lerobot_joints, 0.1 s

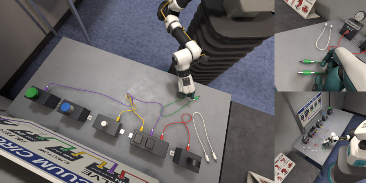R joints -25 29 128 35 -58 17, 323 -233 47, -2 34 -94, 100 8 1, 14, tips 17 27 106, 17 67 108, 7 44 74, -10 40 66, -22 39 60. Torso joints 449. Base. Camera 567 -541 718, -35 2 -94, 3 100 0
{"j1.pos": -25.5, "j2.pos": 28.6, "j3.pos": 128.0, "j4.pos": 35.0, "j5.pos": -57.7, "j6.pos": 17.3, "grip.pos": 14, "thumb_x.pos": 17.1, "thumb_y.pos": 26.8, "thumb_z.pos": 106.5, "index_x.pos": 17.2, "index_y.pos": 67.1, "index_z.pos": 107.7, "middle_x.pos": 6.7, "middle_y.pos": 43.5, "middle_z.pos": 73.8, "ring_x.pos": -9.9, "ring_y.pos": 40.4, "ring_z.pos": 65.8, "little_x.pos": -21.6, "little_y.pos": 38.8, "little_z.pos": 59.5, "t1.pos": 448.9, "forward.pos": 0.0, "left.pos": 0.0, "turn_left.pos": 0.0}

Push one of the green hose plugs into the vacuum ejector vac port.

{"j1.pos": -22.5, "j2.pos": 29.7, "j3.pos": 126.2, "j4.pos": 41.9, "j5.pos": -60.1, "j6.pos": 9.5, "grip.pos": 17, "thumb_x.pos": 16.5, "thumb_y.pos": 24.6, "thumb_z.pos": 106.5, "index_x.pos": 16.5, "index_y.pos": 69.2, "index_z.pos": 107.7, "middle_x.pos": 6.7, "middle_y.pos": 43.5, "middle_z.pos": 73.9, "ring_x.pos": -9.9, "ring_y.pos": 40.4, "ring_z.pos": 65.7, "little_x.pos": -21.3, "little_y.pos": 39.0, "little_z.pos": 58.6, "t1.pos": 448.9, "forward.pos": -0.1, "left.pos": 0.0, "turn_left.pos": 0.0}
